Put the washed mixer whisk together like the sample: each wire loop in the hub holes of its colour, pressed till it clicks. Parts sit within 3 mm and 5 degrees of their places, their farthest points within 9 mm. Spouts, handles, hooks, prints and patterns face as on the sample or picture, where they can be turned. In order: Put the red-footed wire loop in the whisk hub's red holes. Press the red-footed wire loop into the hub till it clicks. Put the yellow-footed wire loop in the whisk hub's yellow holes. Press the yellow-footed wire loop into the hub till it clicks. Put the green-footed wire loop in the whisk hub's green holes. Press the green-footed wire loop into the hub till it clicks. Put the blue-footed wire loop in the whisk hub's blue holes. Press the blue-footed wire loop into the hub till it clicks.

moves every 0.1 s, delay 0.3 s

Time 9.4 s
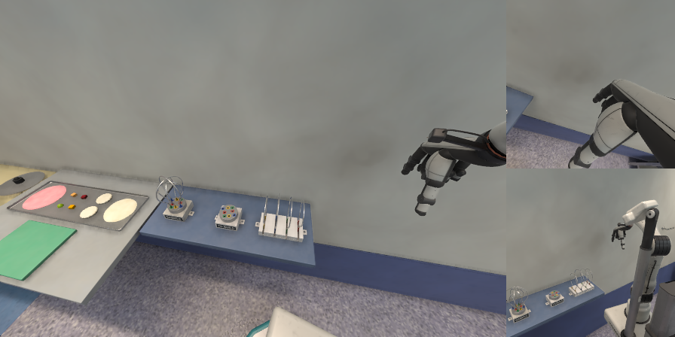C539 R617585341500600501539499592099t521484675i522648676m509561606r486556595l470555586e541535232

R491504503500493500500t500512501i500483501
R485506505500488500500t500513500i500487500
R480508506500485500500t500512500i500487500
R478510507500484500500t500513500i500487500
R476510508500482501500t500513500i500487500
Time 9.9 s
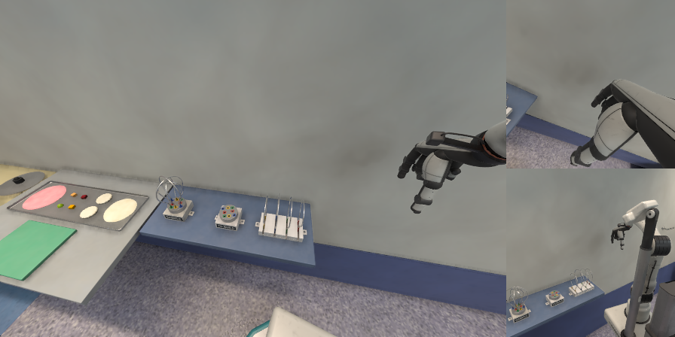C539 R613587342500600501528499596075t522498677i521628678m509561606r486557594l470555585e541535232

R477510508500482501500t500512500i500488500
R477510508501482501500t500511500i500488500
R476510507500482501500t500511500i500488500
R477510507500482501500t500510500i500488500
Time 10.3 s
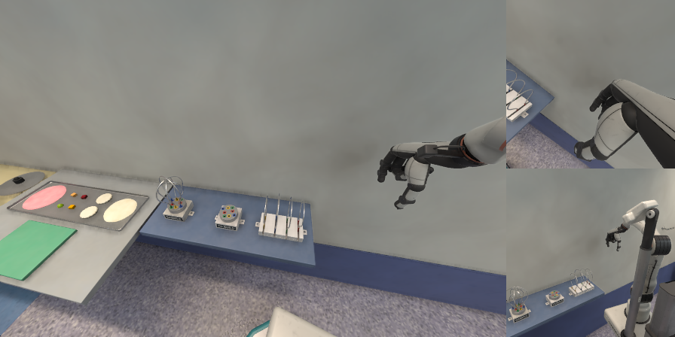C539 R603592346501600500502500600051t522514677i521611678m509561606r486557594l470555585e543534232

R477510508500482501500t500510500i500488500
R476510508500482501500t499510500i500488500
R476510508500482501500t500511500i501488500
R477510507500482501500t500511500i500495500
